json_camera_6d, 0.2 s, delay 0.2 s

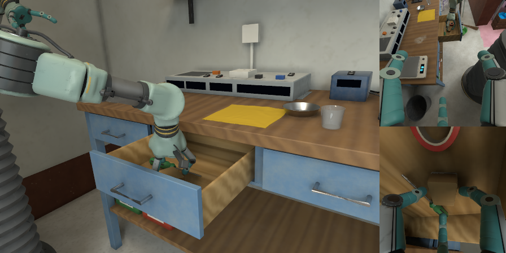R -58 122 736, -2 75 66, -100 -3 1, 72, tips 0 -44 146, 38 22 147, -38 22 147. L -590 -360 1004, 70 70 -17, -31 7 -95, 142, tips 0 82 147, 71 -41 147, -71 -41 147. Camera 380, -6 -95 -32
{"right": {"position": [-0.058, 0.122, 0.736], "rotation": [-0.028, 0.656, -0.754, -0.999, -0.031, 0.010], "gripper": 0.072, "thumb": [0.000, -0.044, 0.146], "index": [0.038, 0.022, 0.147], "middle": [-0.038, 0.022, 0.147]}, "left": {"position": [-0.590, -0.360, 1.004], "rotation": [0.650, -0.713, -0.263, -0.306, 0.071, -0.949], "gripper": 0.142, "thumb": [0.000, 0.082, 0.147], "index": [0.071, -0.041, 0.147], "middle": [-0.071, -0.041, 0.147]}}

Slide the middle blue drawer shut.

{"right": {"position": [-0.067, 0.038, 0.705], "rotation": [-0.029, 0.656, -0.754, -0.999, -0.033, 0.010], "gripper": 0.073, "thumb": [0.000, -0.045, 0.146], "index": [0.038, 0.022, 0.147], "middle": [-0.039, 0.022, 0.147]}, "left": {"position": [-0.591, -0.360, 1.004], "rotation": [0.648, -0.714, -0.263, -0.306, 0.072, -0.949], "gripper": 0.142, "thumb": [0.000, 0.082, 0.147], "index": [0.071, -0.041, 0.147], "middle": [-0.071, -0.041, 0.147]}}
